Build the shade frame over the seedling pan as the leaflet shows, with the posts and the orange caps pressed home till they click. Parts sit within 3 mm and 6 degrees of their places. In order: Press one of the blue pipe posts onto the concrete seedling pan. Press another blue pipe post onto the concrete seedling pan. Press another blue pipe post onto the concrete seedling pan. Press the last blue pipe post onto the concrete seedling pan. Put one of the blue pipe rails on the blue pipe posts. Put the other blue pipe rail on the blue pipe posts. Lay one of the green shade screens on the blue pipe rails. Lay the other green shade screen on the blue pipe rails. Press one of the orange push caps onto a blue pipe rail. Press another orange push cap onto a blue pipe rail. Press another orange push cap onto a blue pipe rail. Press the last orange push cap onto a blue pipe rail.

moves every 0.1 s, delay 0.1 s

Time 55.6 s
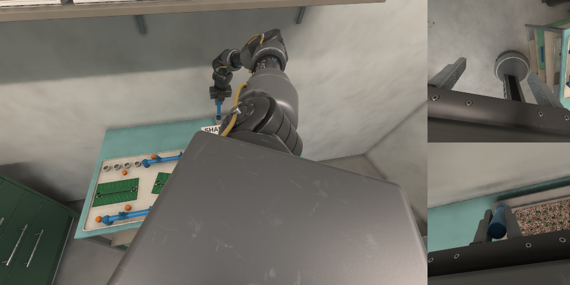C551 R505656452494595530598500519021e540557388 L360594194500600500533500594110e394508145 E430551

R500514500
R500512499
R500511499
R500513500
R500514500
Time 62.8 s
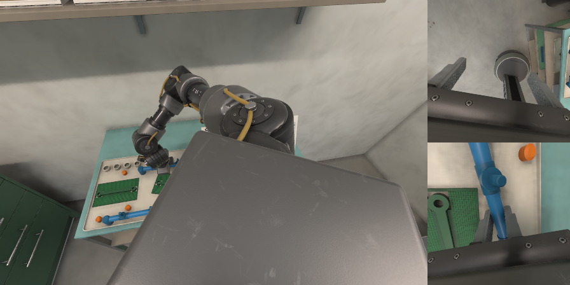C551 R441683363493593537484463591021e474579375 L360594194500600500533500594110e394509145 E430551

R501475504
R504467514
R508464527
R514468539e535472520
R517476547e541475519
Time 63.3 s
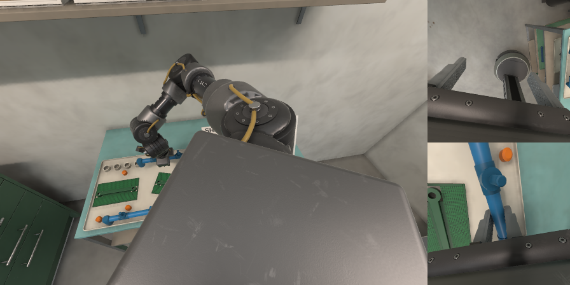C551 R443670369493593537484463591021e481570381 L360594194500600500533500594110e394509145 E430551

R520482551
R522486551
R525488550
R528489549
R532489545
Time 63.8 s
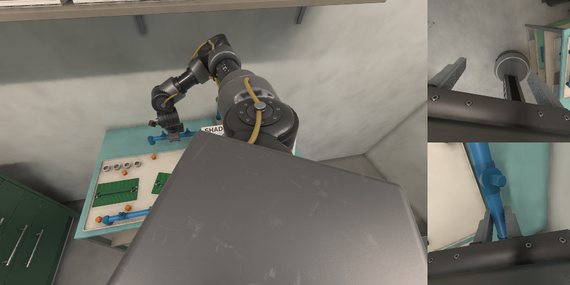C551 R453660395493593536483463591021e504560389 L360594194500600500533500594110e394508144 E430551

R537488542
R541488537
R545487533
R547486529
R548486527
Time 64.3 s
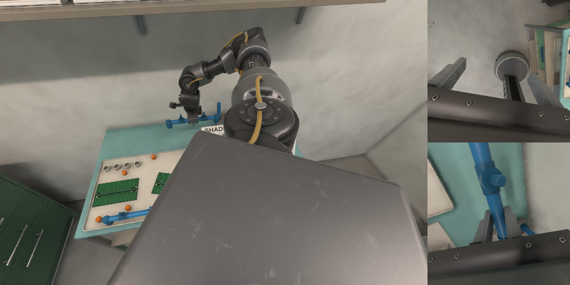C551 R473654417493593536483463591021e530556389 L360594194500600500533500594110e394509144 E430551

R549485526
R548484526501499500500
R548484526e539497485 Le500500500
R547484527500500500500e534500485
R546484528
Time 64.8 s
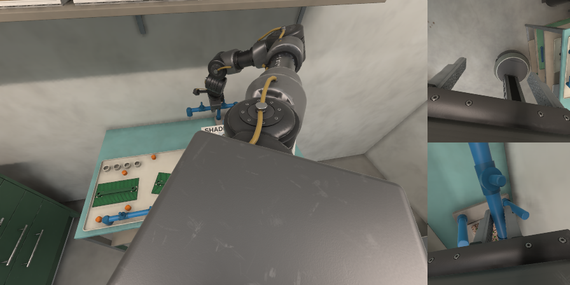C551 R499646432493593537482462591021e553552383 L360594194500600500533500594110e394509145 E430551

R546485529
R546486530
R545488530
R544494529
R537501526
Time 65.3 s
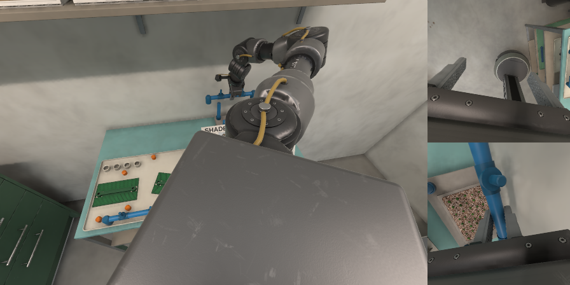C551 R524639448492593536483463591021e564551378 L360594194500600500533500594110e394509145 E430551

R525510519
R514515510
R505510504
R501503500
hold
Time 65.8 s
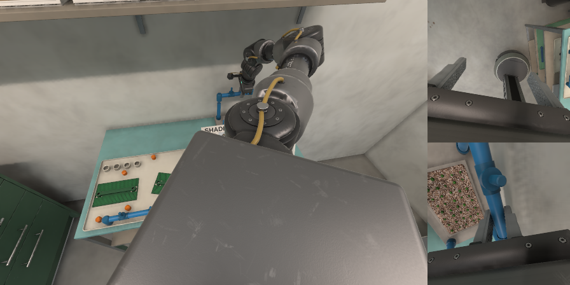C551 R536643456493593537483463591021e562551379 L360594194500600500533500594110e394508144 E430551

hold
R500499499500499500500
hold
R500503500
R500508499e499506500
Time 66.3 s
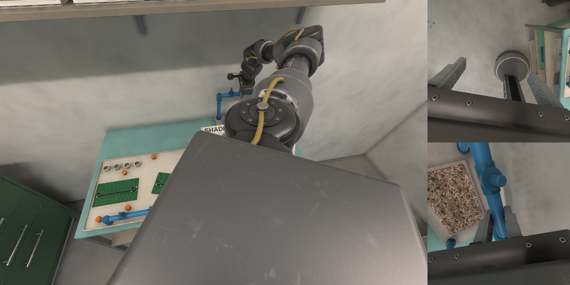C551 R536643456492593537482462591021e562551379 L360594194500600500533500594110e394509145 E430551

R500511499e498506500
R500511500
R500512500
R500514500
R500511499
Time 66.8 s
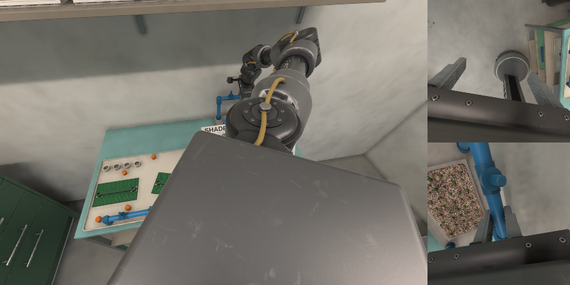C551 R536649456493593537482462591021e560553380 L360594194500600500533500594110e394508145 E430551

R500505499
hold
R500501500500500500500
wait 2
R500502500500500500523
hold
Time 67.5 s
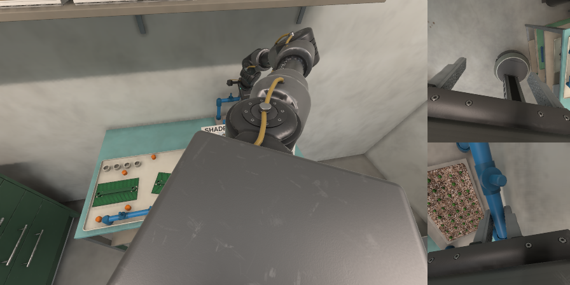C551 R536651457492592537482462591021e559554381 L360594194500600500533500594110e394508145 E430551

hold
hold
hold
hold
R500492499
